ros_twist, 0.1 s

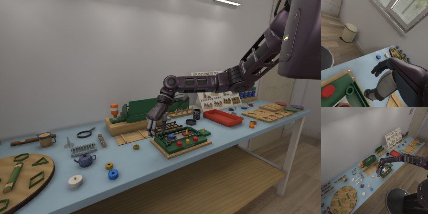R 456 -143 80, 0 0 -100, 14 99 0, 42, tips 13 12 104, 20 66 106, 6 67 105, -8 34 55, -18 33 50. Base. Camera 144 316 355, 52 -80 -29, -84 -55 -1

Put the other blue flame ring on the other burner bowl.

twist: {linear: {x: 0.065, y: 0.229, z: -0.003}, angular: {x: -0.01, y: 0.02, z: 0.15}}
gripper: {position: 0.042}
thumb: {thumb_x: 0.000, thumb_y: 0.000, thumb_z: 0.000}
index: {index_x: 0.000, index_y: 0.000, index_z: 0.000}
middle: {middle_x: 0.000, middle_y: 0.000, middle_z: 0.000}
ring: {ring_x: 0.000, ring_y: 0.000, ring_z: 0.000}
little: {little_x: 0.000, little_y: 0.000, little_z: 0.000}
cmd_vel: {linear: {x: 0.000, y: 0.000}, angular: {z: 0.00}}
